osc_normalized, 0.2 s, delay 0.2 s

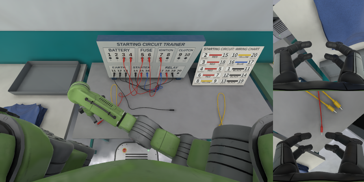R 313 251 936, -5 6 -100, -77 -64 0, 33, tips 18 -24 131, 18 24 131, -18 24 131, -18 -24 131. L 252 639 979, 7 -3 -100, 45 89 0, 33, tips 19 25 131, 18 -24 131, -18 -24 131, -18 24 131. Base. Head 0 60. Camera 98 1 1593, 50 0 -87, 0 -100 0

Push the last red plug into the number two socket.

[-0.003, 0.032, -0.008, -0.009, -0.001, 0.000, 0.49, 0.000, 0.000, 0.000, 0.000, 0.000, 0.000, 0.000, 0.000, 0.000, 0.000, 0.000, 0.000, -0.003, 0.033, -0.021, -0.009, -0.001, 0.000, 0.48, 0.000, 0.000, 0.000, 0.000, 0.000, 0.000, 0.000, 0.000, 0.000, 0.000, 0.000, 0.000, -0.002, 0.002, 0.000, 0.000, 0.000]
